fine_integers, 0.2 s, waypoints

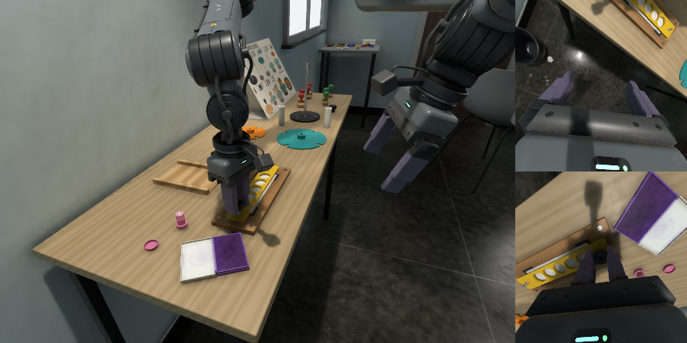R 528 -54 50, 0 0 -100, 97 23 0, 24. L 361 153 166, 13 -33 -94, -65 -74 17, 94. Base. Camera 787 350 408, -53 -68 -51, -77 63 -4
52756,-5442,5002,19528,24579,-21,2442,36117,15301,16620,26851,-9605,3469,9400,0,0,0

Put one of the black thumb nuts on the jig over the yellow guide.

52756,-5441,4502,19526,24568,-25,1851,36113,15289,16646,26851,-9605,3469,9400,-5,11,0
